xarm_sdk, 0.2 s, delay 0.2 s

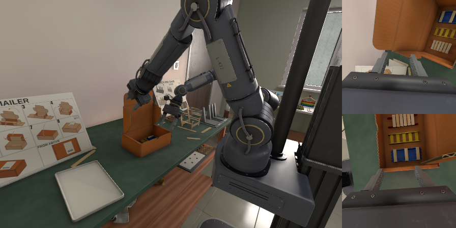R 511 -55 93, 7 46 -88, 99 -15 0, 74. L 583 156 253, 69 -26 -67, -70 -4 -71, 52. Base. Camera 31 728 461, 48 -82 -30, -85 -53 9
right.set_servo_cartesian([510.8, -54.6, 93.0, -179.8, -27.9, 81.0])
right.set_gripper_position(570)
left.set_servo_cartesian([583.1, 155.8, 253.4, -133.5, -12.2, -99.6])
left.set_gripper_position(405)
base.move(0.0, 0.0, 0.0)

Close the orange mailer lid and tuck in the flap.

right.set_servo_cartesian([510.4, -54.8, 90.3, -179.8, -27.9, 81.1])
left.set_servo_cartesian([586.1, 144.5, 265.4, -128.8, -10.4, -100.2])
